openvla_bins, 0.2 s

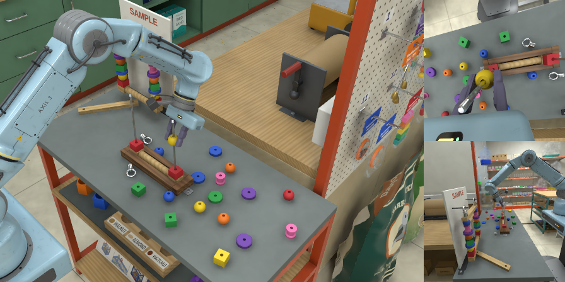R -113 -12 1233, -35 90 28, -74 -44 51, 30. Camera 963, 2 -76 -65

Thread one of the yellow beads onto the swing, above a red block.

127 152 149 128 128 128 0
